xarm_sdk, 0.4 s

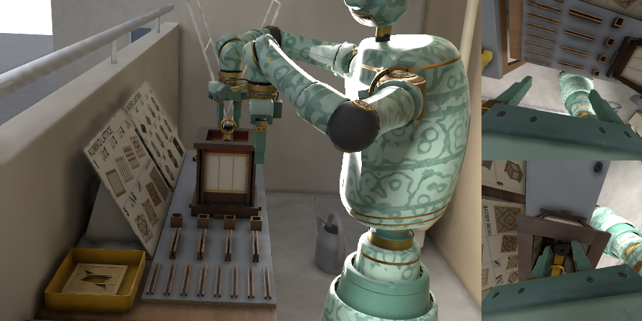R 481 -76 1006, 0 0 -100, -89 -45 0, 38. L 392 298 1044, 0 0 -100, 5 -100 0, 110. Base. Camera 397 1537 1415, 3 -95 -31, -100 -4 4
right.set_servo_cartesian([481.2, -75.6, 1005.8, -179.9, 0.2, -63.2])
right.set_gripper_position(291)
left.set_servo_cartesian([391.8, 297.7, 1044.2, 179.8, 0.1, 2.8])
left.set_gripper_position(850)
base.move(0.0, 0.0, 0.0)

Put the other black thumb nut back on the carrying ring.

right.set_servo_cartesian([479.7, -78.0, 1019.5, -179.9, 0.2, -62.7])
left.set_servo_cartesian([391.8, 297.7, 1044.3, 179.8, 0.1, 2.8])
base.move(-0.1, 0.0, 0.0)
